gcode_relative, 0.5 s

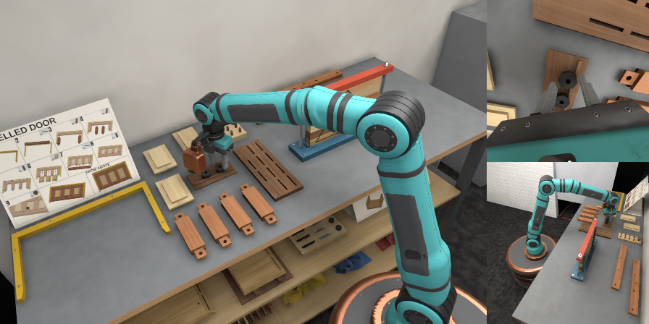R 671 409 48, 0 0 -100, -82 -57 0, 44. Base. Camera -309 616 915, 72 -22 -66, -35 -93 -8

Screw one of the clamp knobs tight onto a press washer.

G91 G1 X0.5 Y-0.6 Z-13.6
